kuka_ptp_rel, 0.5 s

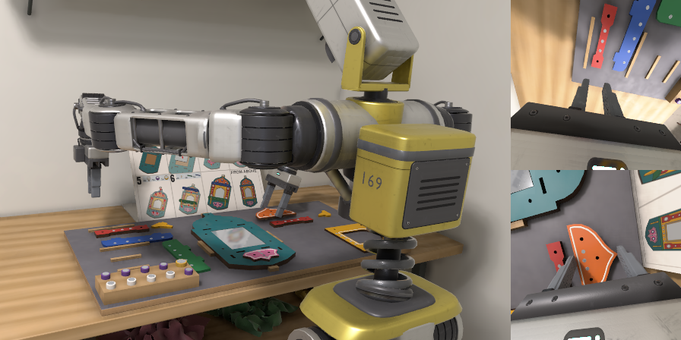R joints 83 27 -106 61 -66 61 -65, 556 -138 38, -1 34 -94, 100 0 -1, 75. L joints 84 41 -82 50 84 -91 99, 575 378 137, -1 0 -100, -100 0 1, 25. Torso joints 435. Base. Camera -610 630 509, 83 -50 -25, -50 -86 7

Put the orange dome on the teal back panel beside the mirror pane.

R: PTP_REL {A1 3.94, A2 -6.64, A3 -1.59, A4 1.58, A5 0.64, A6 -0.44, A7 8.39}
R: GRIP(64.6)
L: PTP_REL {A1 0.02, A2 -0.05, A3 0.00, A4 -0.14, A5 0.01, A6 -0.02, A7 -0.09}
